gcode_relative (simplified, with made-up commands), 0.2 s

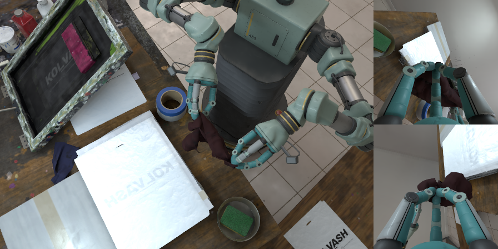R 603 59 275, 77 48 -42, -48 0 -88, 1, tips 0 -8 148, 6 5 147, -8 6 148. L 640 229 275, 86 -27 -43, 45 0 89, 0, tips 0 7 147, 10 -4 146, -5 -2 147. Camera 901 269 1029, -31 -26 -91, -64 77 0

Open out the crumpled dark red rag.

T1 G91 G1 X-0.3 Y0.0 Z0.6 A0.2 B-1.2 C0.3 S0.0
T2 G91 G1 X0.8 Y0.7 Z0.8 A-0.2 B-1.3 C0.2 S5.3
